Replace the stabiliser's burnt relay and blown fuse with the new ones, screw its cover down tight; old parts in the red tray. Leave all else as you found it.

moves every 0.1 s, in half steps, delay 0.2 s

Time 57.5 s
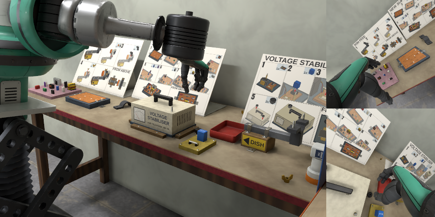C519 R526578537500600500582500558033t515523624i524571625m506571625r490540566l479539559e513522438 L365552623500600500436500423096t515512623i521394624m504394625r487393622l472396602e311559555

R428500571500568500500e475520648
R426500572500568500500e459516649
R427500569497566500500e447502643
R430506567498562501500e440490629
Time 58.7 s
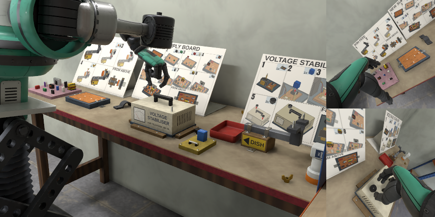C519 R496582568500600499593500463033t515523624i524571625m506571625r490540566l479539559e497525497 L365552623500600500436500423096t515512623i521394624m504394625r487393622l472396602e311560555

R501528502502498499500e500492503
R503534500e500498503
R503532500
R500532500
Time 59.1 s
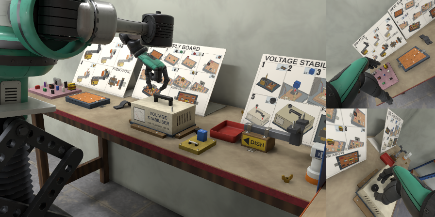C519 R496586568500600500593500464033t515523624i524571625m506571625r490540566l479539559e497524497 L365552623500600500436500423096t515512623i521394624m504394625r487393622l472396602e311560555

R500526500
hold
hold
hold
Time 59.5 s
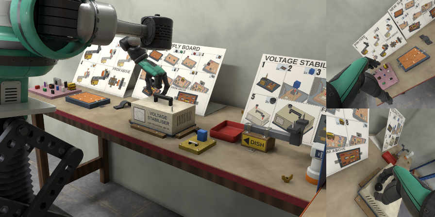C519 R497592568500600500593500464033t515523624i524571625m506571625r490540566l479539559e496526498 L365552623500600500436500423096t515512623i521394624m504394625r487393622l472396602e311560555

R500500500
hold
Rt500505500i500495500m500496500
R499500498500498500500
R499498498500496500500t500505500i500495500m500496500
R500498500500494500500t500505500i500495500m500496500
R500498500500494500500t500504500i500495500m500496500
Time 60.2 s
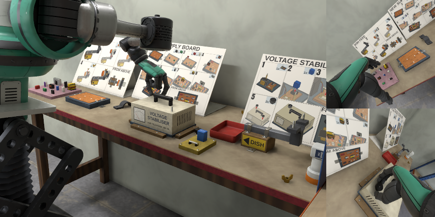C519 R496592568500600500594500465027t515526624i524567625m506568625r490540566l479539559e496527498 L365552623500600500436500423096t515512623i521394624m504394625r487393622l472396602e311560555

R502500499500492500500t500505500i500495500m500496500
R500500500500484500500t500505498i499498499m500498499
R500500500500472500500t501516494i499493497m499494497r500500498l500501498
R500500500500448500500t502526490i498489496m499490495r500500497l501500497
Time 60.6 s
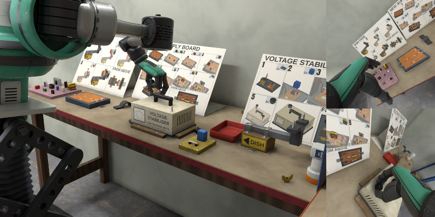C519 R497592568500600500595500469021t515529625i524563626m506565625r490540566l479539559e497526497 L365552623500600500436500423096t515512623i521394624m504394625r487393622l472396602e311560555

R503498500502416499500t502528489i498486495m499488495l501501497e544474444
R502498499502394499500r500500497l501501497
R502498499500386500500i498488496r500500497e550470415
R503498500500386500500l500500498
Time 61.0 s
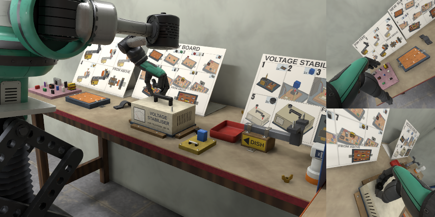C519 R496592568500600500600500505017t515531624i524562625m505564624r490540563l479539557e502524490 L365552623500600500436500423096t515512623i521394624m504394625r487393622l472396602e311560555

R504498499500386500500r500500497l500500498e534476417
R504498499502390499500
R502498499502398499500r500501497l500501498e516472450
R502500499500406500500
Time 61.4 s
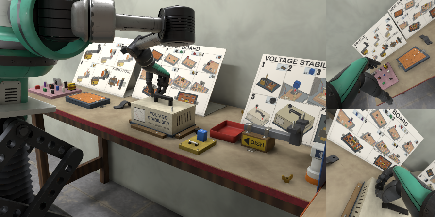C519 R496592568500600499566501575017t515531624i524562625m505563624r490540560l479540554e511519474 L365552623500600500436500423096t515512623i521394624m504394625r487393622l472396602e311560555

R503500500500418500500
R504500499500428500500t502526490r499501499l500501499
R506500501500432500500
R504500502501430502500
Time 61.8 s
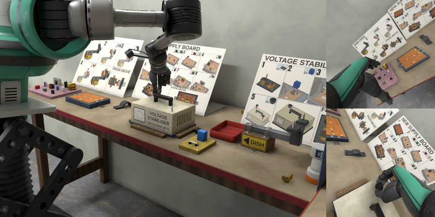C519 R496592567501600499506501600017t515531624i524562625m505563624r490541557l479541552e513514467 L365552623500600500436500423096t515512623i521394624m504394625r487393622l472396602e311560555

R504498502501426502500i498487495r500501499e494562512
R504498502501422502500e486574522
R504500502498410501500
R502500503500398500500
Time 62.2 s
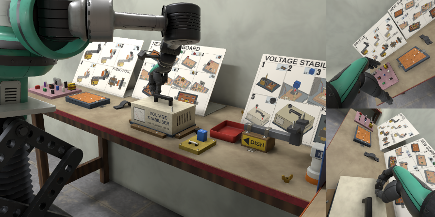C519 R496592568501600500458501591017t516531624i524563625m505563624r490542557l478542551e513520467 L365552623500600500436500423096t515512623i521394624m504394625r487393622l472396602e311560555

R501500502501404502500
R501500502500424503500
R500498503498452501500
R498498501
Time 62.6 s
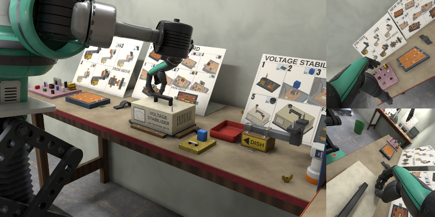C519 R497592568501600501411500546017t516531624i524563625m505563624r490542556l478542551e507529479 L365552623500600500436500423096t515512623i521394624m504394625r487393622l472396602e311560555

hold
Rt500525490r500501499
hold
hold
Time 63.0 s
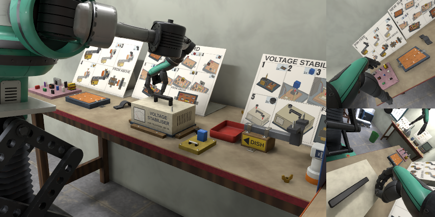C519 R497592568500600500404500526017t516531624i524563625m505563624r490542556l478542551e504529486 L365552623500600500436500423096t515512623i521394624m504394625r487393622l472396602e311560555

R500500503500502500500t500517494i498491497m501493497
R500500503500510500500t500504499i500498499m500498499
R500500503500528500500t500499500i500501500m500501500
R500500503500548500500t500499500i500502500m499501500e527494451
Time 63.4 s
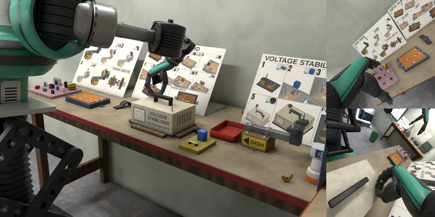C519 R497592568500600500404500527017t515531624i524563625m505563624r490543556l478542551e504529486 L365552623500600500436500423096t515512623i521394624m504394625r487393622l472396602e311560555

R500500503500578500500t500499500i500502500m500502500
R500500500500600500500t500499500i500502500m500503500
R499498498503600500500t501496500i500505500m500504500r500498502l500499501e528470426
R496498498503588500500t501495500r500497504l500500503
